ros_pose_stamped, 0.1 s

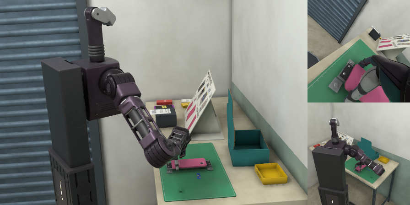R 315 -145 825, 0 0 -100, 45 89 0, 81, tips 13 -11 103, 20 89 104, 5 90 105, -9 34 56, -18 32 50. Base. Camera -600 -1615 1681, 46 83 -31, 86 -50 -5
pose: {position: {x: 0.3154, y: -0.1451, z: 0.8253}, orientation: {x: -0.232, y: -0.973, z: -0.002, w: 0.000}}
gripper: {position: 0.0806}
thumb: {thumb_x: 0.0127, thumb_y: -0.0106, thumb_z: 0.1032}
index: {index_x: 0.0198, index_y: 0.0890, index_z: 0.1043}
middle: {middle_x: 0.0052, middle_y: 0.0898, middle_z: 0.1049}
ring: {ring_x: -0.0085, ring_y: 0.0340, ring_z: 0.0556}
little: {little_x: -0.0181, little_y: 0.0324, little_z: 0.0501}
base: {forward: 0.0000, left: 0.0000, turn_left: 0.000}

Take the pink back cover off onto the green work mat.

pose: {position: {x: 0.3151, y: -0.1451, z: 0.8252}, orientation: {x: -0.232, y: -0.973, z: -0.002, w: 0.000}}
gripper: {position: 0.0688}
thumb: {thumb_x: 0.0127, thumb_y: 0.0004, thumb_z: 0.1042}
index: {index_x: 0.0198, index_y: 0.0810, index_z: 0.1053}
middle: {middle_x: 0.0052, middle_y: 0.0778, middle_z: 0.1049}
ring: {ring_x: -0.0086, ring_y: 0.0342, ring_z: 0.0562}
little: {little_x: -0.0176, little_y: 0.0322, little_z: 0.0505}
